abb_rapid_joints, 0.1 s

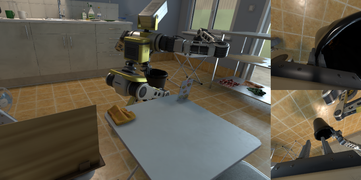R joints 86 78 -69 128 111 -75 -7, 356 -206 737, 16 48 -86, -86 50 12, 36. L joints 48 55 -86 119 48 -71 -41, 332 195 427, 12 -5 -99, 93 -35 13, 6. Torso joints 89. Base. Camera -974 -795 1012, 69 60 -41, 67 -74 4
T_ROB_R: MoveAbsJ [86.1,78.0,-69.1,127.6,110.6,-75.3,-7.1], vmax, fine, tool0;
T_ROB_R: g_MoveTo 36.0;
T_ROB_L: MoveAbsJ [47.9,55.0,-86.3,119.2,47.7,-70.6,-41.1], vmax, fine, tool0;
T_ROB_L: g_MoveTo 5.8;
Set_torso [88.7];
Set_base [0.0,0.0,0.0];

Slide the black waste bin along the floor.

T_ROB_R: MoveAbsJ [86.1,78.1,-69.1,127.7,110.6,-75.2,-7.1], vmax, fine, tool0;
T_ROB_L: MoveAbsJ [47.7,55.3,-86.2,119.7,47.0,-70.3,-40.8], vmax, fine, tool0;
T_ROB_L: g_MoveTo 0.4;
Set_base [-4.2,0.1,4.2];
